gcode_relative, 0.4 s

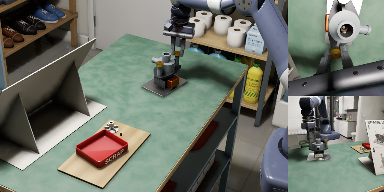R 576 -325 127, 0 0 -100, 100 7 0, 24. Camera 159 1270 969, 27 -80 -54, -94 -34 3

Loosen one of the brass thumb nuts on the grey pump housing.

G91 G1 X-0.3 Y0.0 Z0.1 A-0.1 B-0.1 C33.9 S35.0
